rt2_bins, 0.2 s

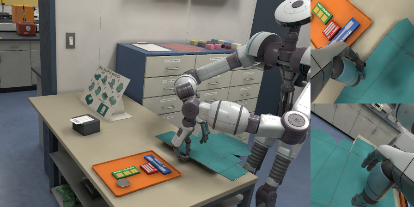R 575 -61 79, -1 1 -100, -5 100 1, 90, tips 21 3 153, 30 113 154, 6 113 154. L 700 32 48, -56 9 -83, -82 12 56, 0, tips 23 -61 150, 30 -80 154, 6 -75 154. Base. Camera 1571 1039 759, -51 -79 -33, -85 51 9

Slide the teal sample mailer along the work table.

0 125 141 128 127 127 138 64 128 128 128 128 128 128 128 128 128 128 137 128 128 127 125 255 128 128 128 128 128 128 128 128 128 128 128 128
